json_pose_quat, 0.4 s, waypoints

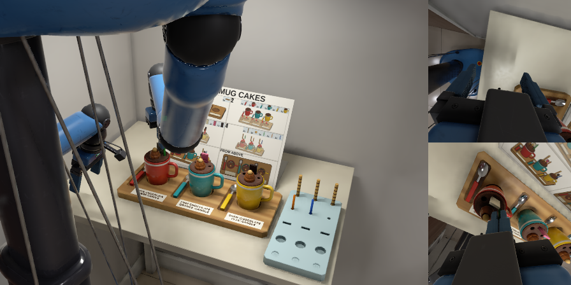R 439 179 157, 0 0 -100, 85 -53 0, 6. L 217 294 102, -7 27 -96, 97 24 0, 94. Base. Camera -432 -582 843, 72 47 -51, 56 -83 3
{"right": {"position": [0.439, 0.179, 0.157], "rotation": [0.001, -0.875, -0.484, 0.000], "gripper": 0.006}, "left": {"position": [0.217, 0.294, 0.102], "rotation": [0.112, -0.609, -0.781, -0.087], "gripper": 0.094}, "base": [0.000, 0.000, 0.000]}

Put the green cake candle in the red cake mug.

{"right": {"position": [0.439, 0.180, 0.157], "gripper": 0.020}, "left": {"position": [0.217, 0.293, 0.102]}}
